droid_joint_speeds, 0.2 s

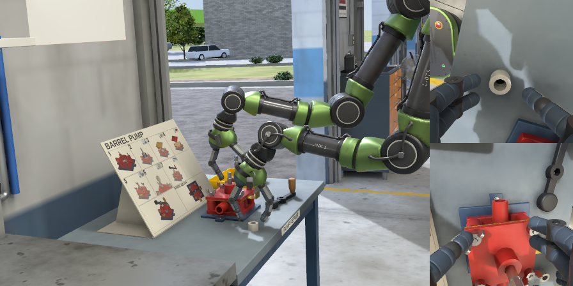R joints -6 26 80 -8 -80 -163, 631 -167 109, -24 5 -97, -95 20 24, 62, tips 0 -41 145, 12 38 147, -12 39 146. L joints -22 8 92 -15 -62 -156, 553 54 43, 0 0 -100, 100 -2 0, 46, tips 0 32 146, 12 -31 147, -12 -32 146. Torso joints 731. Camera 406 1560 546, 16 -97 -19, -99 -15 -6

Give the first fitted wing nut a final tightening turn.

[0.00, -0.04, -0.05, 0.00, 0.09, 0.01, 0.50, 0.000, 0.000, 0.000, 0.000, 0.000, 0.000, 0.000, 0.000, 0.000, 0.00, -0.01, -0.17, -0.03, 0.17, 0.05, 0.70, 0.000, -0.009, 0.000, 0.000, 0.008, 0.000, 0.000, 0.010, 0.000, 0.000]
